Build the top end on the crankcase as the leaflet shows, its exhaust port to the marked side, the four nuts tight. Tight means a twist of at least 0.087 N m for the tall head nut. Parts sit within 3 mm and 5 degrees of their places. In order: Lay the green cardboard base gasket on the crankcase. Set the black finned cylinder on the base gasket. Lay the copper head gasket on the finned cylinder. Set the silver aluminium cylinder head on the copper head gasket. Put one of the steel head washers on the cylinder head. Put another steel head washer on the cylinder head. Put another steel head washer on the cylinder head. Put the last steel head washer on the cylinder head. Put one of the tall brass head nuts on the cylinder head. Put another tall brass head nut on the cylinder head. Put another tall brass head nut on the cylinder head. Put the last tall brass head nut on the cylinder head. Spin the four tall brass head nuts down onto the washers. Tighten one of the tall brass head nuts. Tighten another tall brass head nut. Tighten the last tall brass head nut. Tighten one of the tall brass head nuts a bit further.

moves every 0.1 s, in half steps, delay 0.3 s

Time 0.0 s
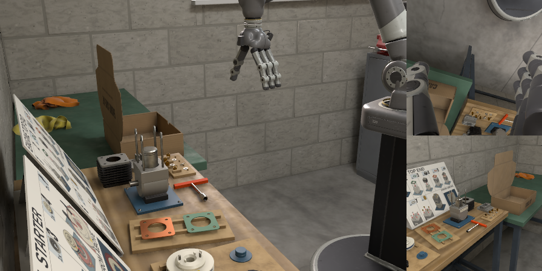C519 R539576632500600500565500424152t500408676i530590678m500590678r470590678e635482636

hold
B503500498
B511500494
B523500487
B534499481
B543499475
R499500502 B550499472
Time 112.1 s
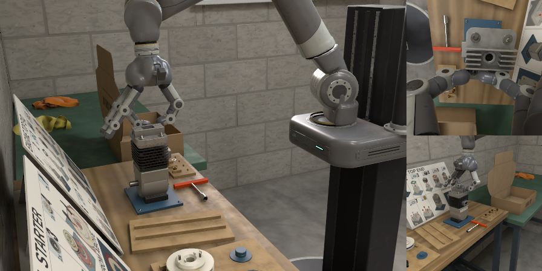C519 R466580514504599490408500461012t500481657i530620661m500517660r470620661e546487569

R502472540502502501500i500502498r500502498
R502484566504504501500
R503506585504504501500i500503497
R501528597504506501500i500504496
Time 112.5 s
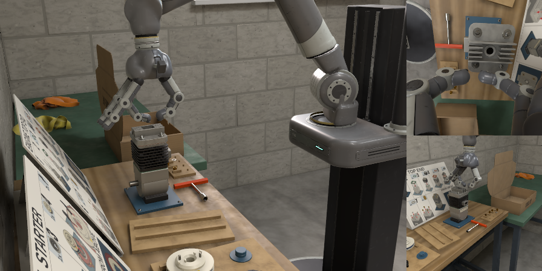C519 R466575519503600491408500461012t500481657i530621660m500517660r470623659e549485570

R502550599506506500500
R502568595506506500500
R503580583506506502500
R503590572506506502500
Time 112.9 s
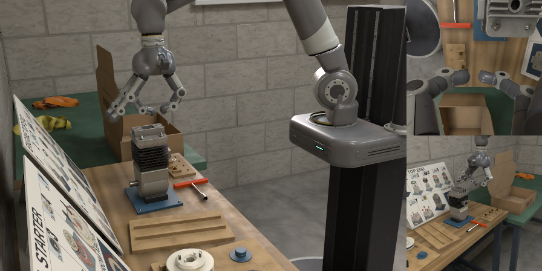C519 R467579537502600493406500465012t500481657i530621660m500517660r470623659e554482574

R501592557506504502500
R502588540505504504500
R503570524505504504500e476514511
R501546511
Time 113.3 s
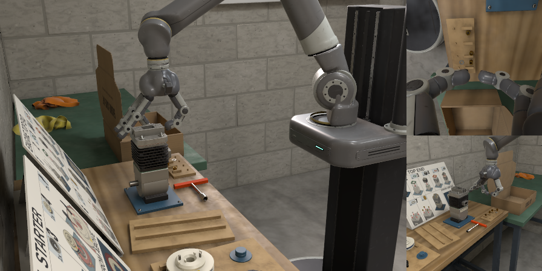C519 R467600556502600498405501469013t500481657i530621660m500517660r470623659e551484578

R499526504
R500508500
hold
hold
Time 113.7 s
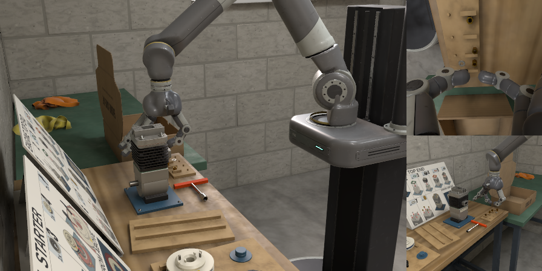C519 R467612559500600500404500471013t500481657i530621660m500517660r470623659e546487580

hold
R500506500500502500500
R500514500
R500522500500502500500
R500526500500504500500
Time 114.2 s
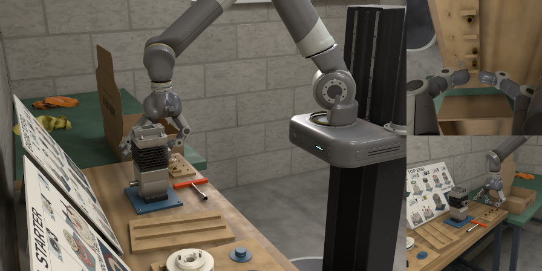C519 R467612559500600500404500471013t500481657i530621660m500517660r470623659e546487580

R499526502
R499524502
R500516500
R500506500
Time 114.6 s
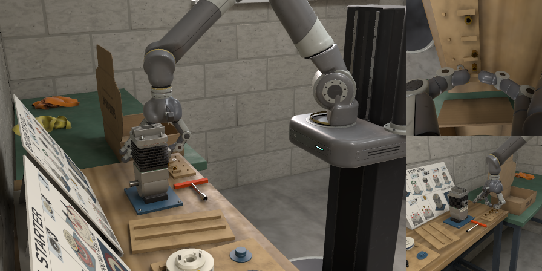C519 R467617559500600500404500473013t500481657i530621660m500517660r470623659e543488580

hold
hold
hold
Rt500505501i500504496m500495500r500502498
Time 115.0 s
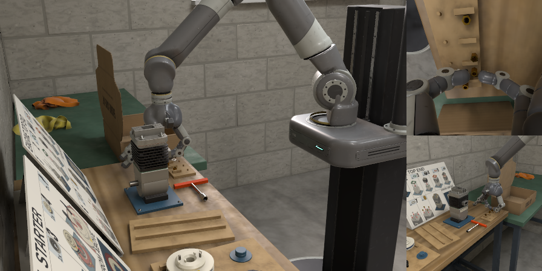C519 R467620560500600500404500473013t500481657i530621660m500517660r470623659e542489580

hold
Rm500495500
Rt500504500i500504496m500495500
Rt500500499m500499499
Rt500501498i500503497m500496497r500502498
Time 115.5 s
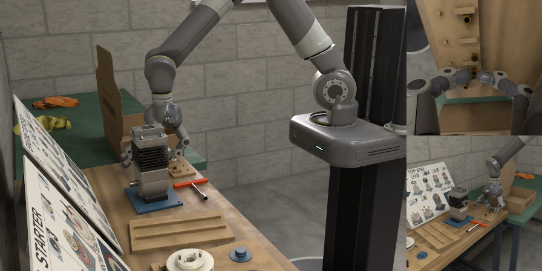C519 R467620560500600500404500473004t500485659i530620661m500512661r470622660e542489580

Rt500502498i500500499m500495497r500499501
Ri500498501r500497503
R500500500t500503498i500498502m500495498r500495504
R500498500t500504498i500498501m500494497r500494505
R500492500i500498501m500493497r500494505
R500482500t500505498i500497502r500493505
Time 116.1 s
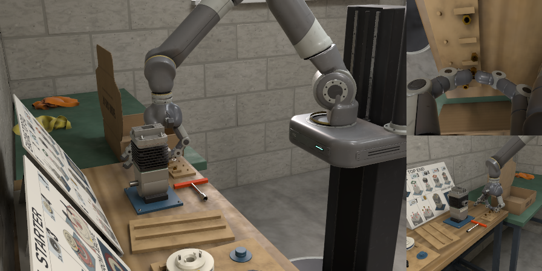C519 R467620560500600500404500473003t500485658i530615665m500511660r470619662e542489580

R500474500
R500470500t500505497i500501499m500493496r500497502
R500474500
R500480500
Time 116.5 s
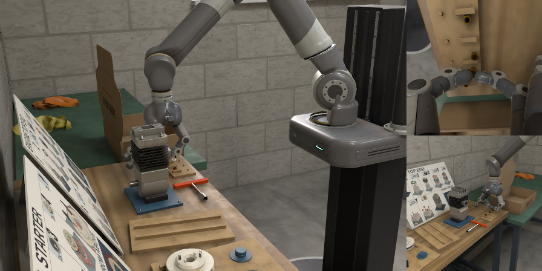C519 R467617560500600500404500473003t500485658i530607671m500511660r470610669e544488580

R500490500
hold
R500500500
hold
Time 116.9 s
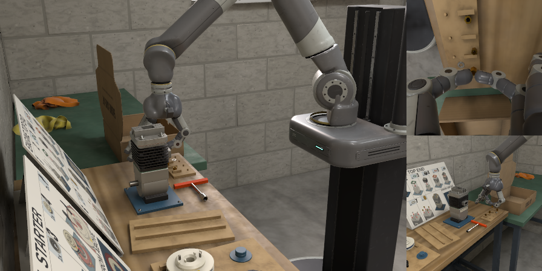C519 R467612560500600500404500473003t500485658i530603673m500511660r470606672e546486580

hold
R507500498
R516502497
R529504494
R538506493
R542512492
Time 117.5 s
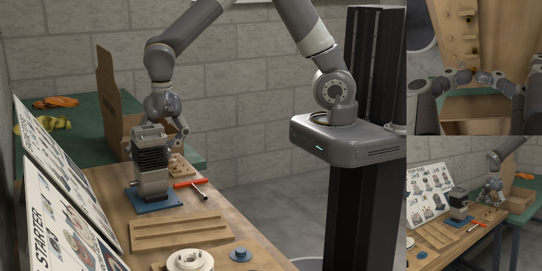C519 R468612559500600500404500473003t500485658i530603673m500511660r470606672e547486580

R540518494
R529522494
R516522497
R507520498
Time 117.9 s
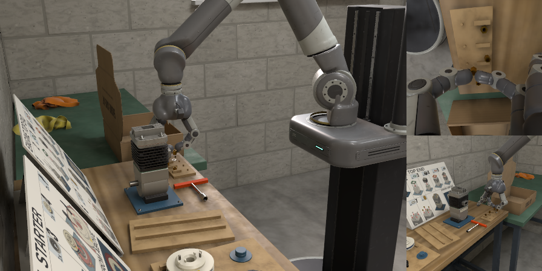C519 R477614558500600500404500473003t500485658i530603673m500511660r470606672e552483578

R502516501
R500510500
R500506500
hold
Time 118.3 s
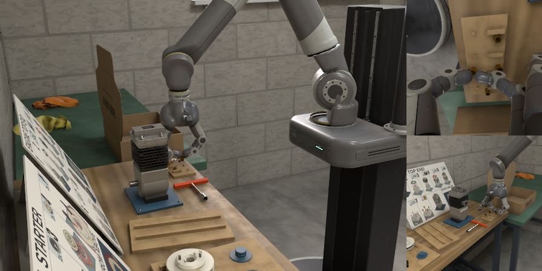C519 R480619557500600500404500473003t500485658i530603673m500511660r470606672e551484578

hold
Rt500503498i500502499m500496498r500501499
Rt500500501i500501500m500499500r500501500
Rt500498500m500501500
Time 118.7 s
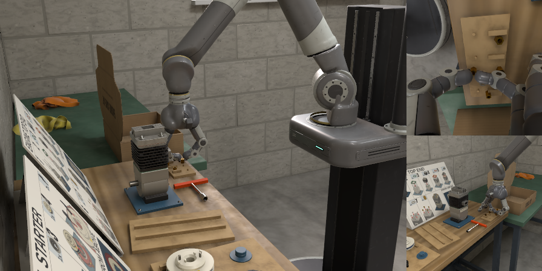C519 R480620557500600500404500473003t500485658i530603673m500511660r470606672e550484578

Rt500497500m500503500r500502499
Rt500495500i500499501m500505500
Rt500497500i500500501m500505500
Ri500511493r500509494
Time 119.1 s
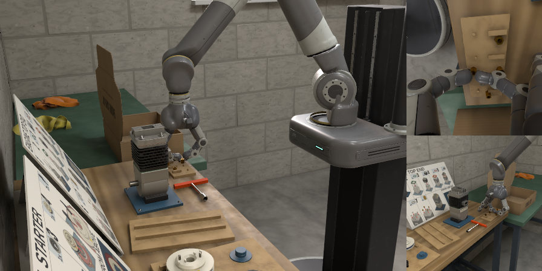C519 R480620557500600500404500473005t500484658i530603673m500512660r470606671e550484578

Ri500510493r500510493
Ri500516488
R500498500i500511492r500508494
Ri500509493r500506495
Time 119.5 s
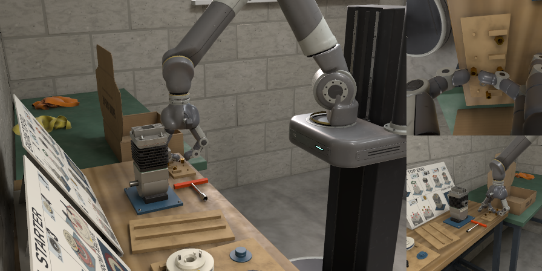C519 R480620557500600500404500473012t500481658i530608670m500517660r470613667e550484578

R500496500r500505496
R497490503500498500500i500505496r500505496
R491484508500494500500i500505496r500505496
R485480514500492500500i500505496
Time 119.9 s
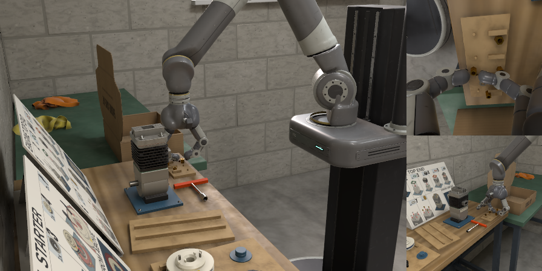C519 R480619557500600500404500473013t500481658i530617664m500517660r470619662e550484578

R479480521500488500500i500505495r500503497
R476486522500486500500
R479494519500488500500i500504496r500501499
R488498511500492500500i500503497
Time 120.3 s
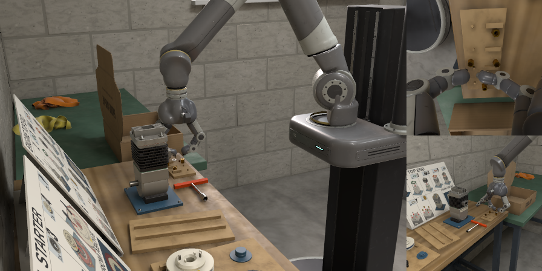C519 R477615560500600500406500467013t500481658i530621660m500517660r470624658e551484579

R494498505i500503497
hold
Ri500503497
Ri500503497
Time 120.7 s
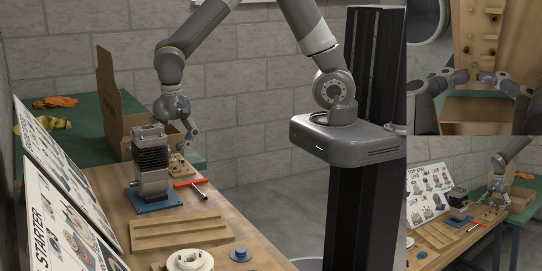C519 R473614563500600500408500461013t500481658i530619662m500517660r470625657e550485581

R501502498i500503497
R501508498i500503497
R500516500
R500526500
R500528500
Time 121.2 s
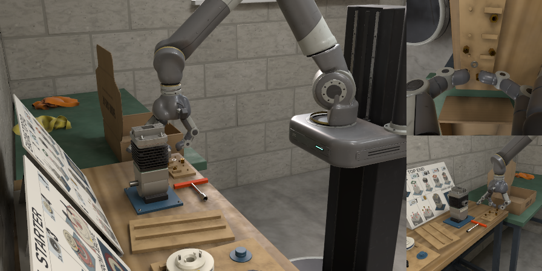C519 R473615563500600500408500461013t500481658i530617664m500517660r470625657e549485581

R500526500i500506495
R500520500
R500512500
Ri500505496
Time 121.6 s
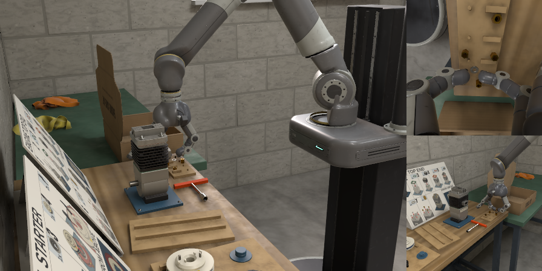C519 R473621563500600500408500461013t500481658i530616664m500517660r470625657e546487581

Ri500505496
Ri500505496
Ri500504496
hold
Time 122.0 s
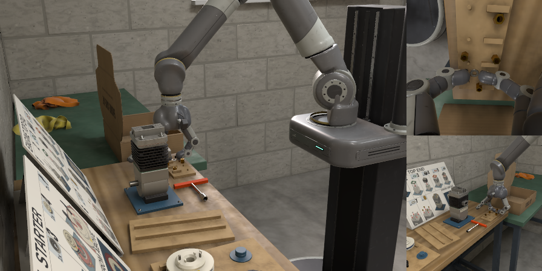C519 R473622563500600500408500461013t500481658i530621660m500517660r470625657e545487581

R499502502t500505500m500495500
hold
hold
Rt500499500m500499500
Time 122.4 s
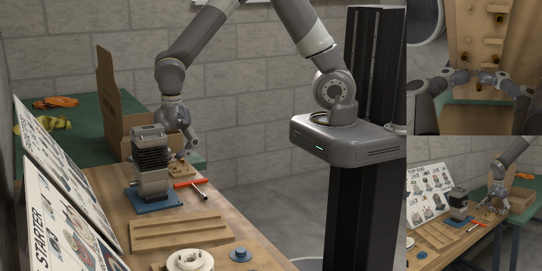C519 R473622563500600500408500461011t500482658i530621660m500516660r470625657e545487581

Rt500501499i500502498m500496498r500496503
Rt500502498i500497502m500495497r500493506
Ri500495504r500493506
R500500500i500495504r500492506
R500492500i500498502r500492506
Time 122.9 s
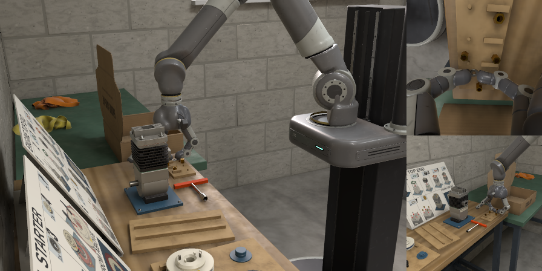C519 R473622563500600500408500461008t500483658i530620661m500514660r470622659e545487581

R500482500i500499501r500492506
R500474500r500492505
R500470500i500499501r500492505
R500474500
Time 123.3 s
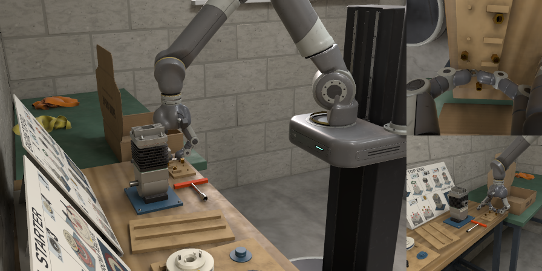C519 R473620563500600500408500461008t500483657i530612667m500514660r470612667e546487581

R500480500r500494503
R500490500501500498500
R500496500
hold
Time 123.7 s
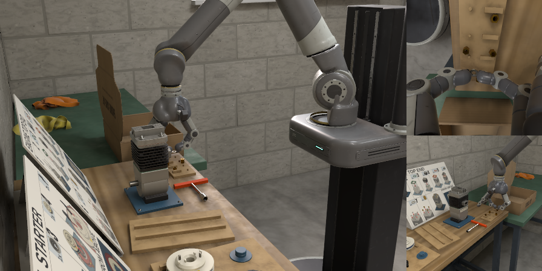C519 R473615563499600500408499461008t500483657i530611668m500514660r470604672e550485581

hold
R499488496
R497474491498500499500
R493454477
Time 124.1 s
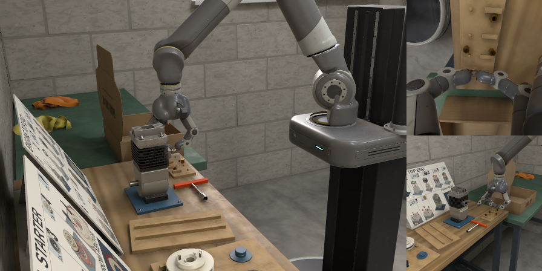C519 R473614563500600500408500461008t500483658i530611668m500514660r470601673e550485580

R486440464496500499500
R481430446494500498500
R476426436495500496500e500500494
R475430425495500496500
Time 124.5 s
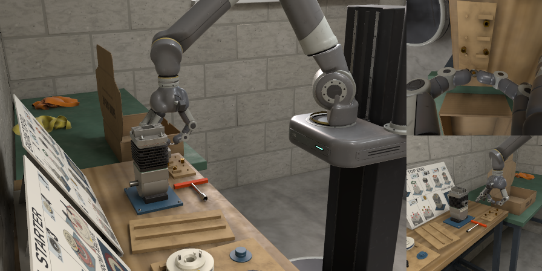C519 R472605558500600498408500461008t500483658i530611668m500514660r470601673e553483579

R473436420495500496500
R471440413494500498500
R469444411492500498500
R467450410493500496500
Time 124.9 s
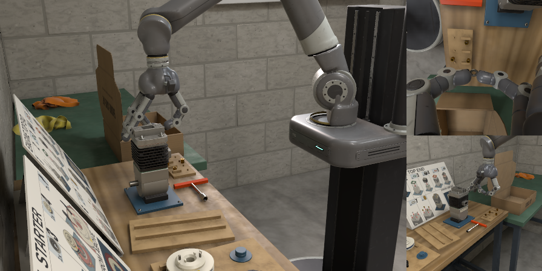C519 R466589542502600495408500461008t500483657i530611668m500514660r470601673e551484576

R467456410494500498500
R471466418494500498500
R478476430494500498500
R482490450
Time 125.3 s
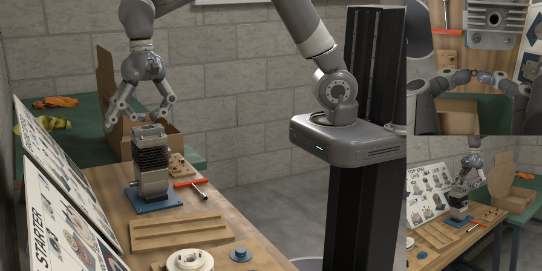C519 R459577522504599490408500461008t500483657i530611668m500514660r470601673e543488571

R489498469
R496500486497500501500
R499498497
hold
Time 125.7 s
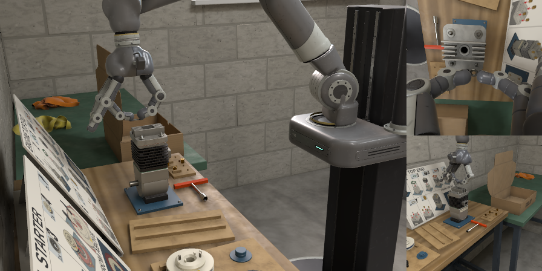C519 R455574510506599488408501461008t500483657i530611668m500514660r470601673e537493566

hold
R500504500
R500508500
R500514500
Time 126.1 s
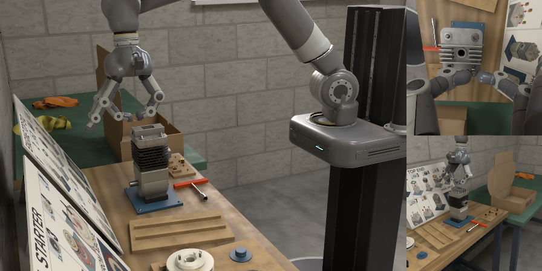C519 R455574509505599487408500461008t500483657i530611668m500514660r470601673e537493566

R500518500
R500518500
R500516500
R500514500
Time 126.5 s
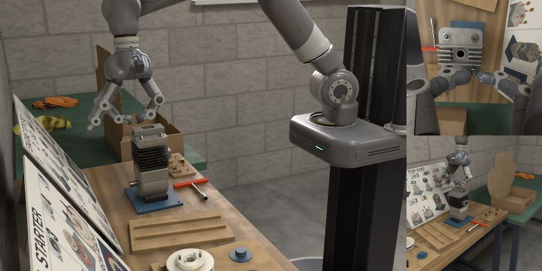C519 R455577509505599487408500461008t500483657i530611668m500514660r470601673e537493566

R500510500
R500506500
R502504501
hold
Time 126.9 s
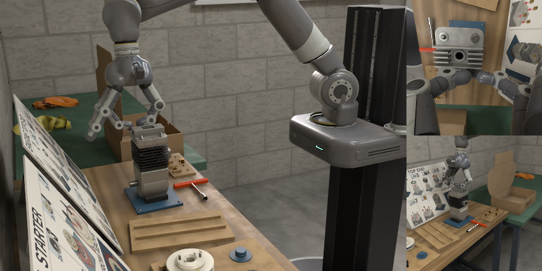C519 R455580509505599487408500461008t500483658i530611668m500514660r470601673e536493566

R500500500
hold
hold
hold
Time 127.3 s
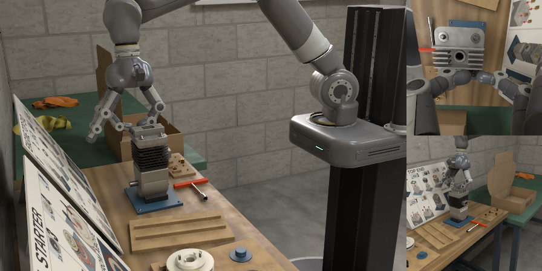C519 R455580509505599487408500461008t500483658i530611668m500514660r470601673e536493566

hold
Rm500496498r500499500
Rt500501499m500498499
Rt500499500m500501500r500501500
Rt500498500m500502500r500501500
hold
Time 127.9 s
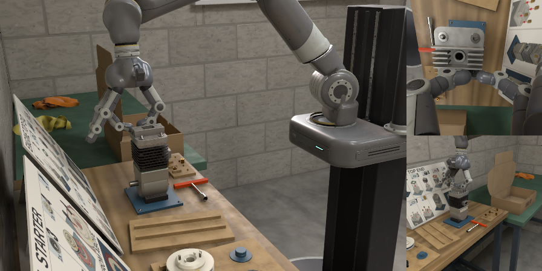C519 R455580509505599487408500461008t500483657i530611668m500514660r470600674e536493566

Ri500506496m500502500r500509494
Ri500508493r500515491
R500496500
R500492500i500505496
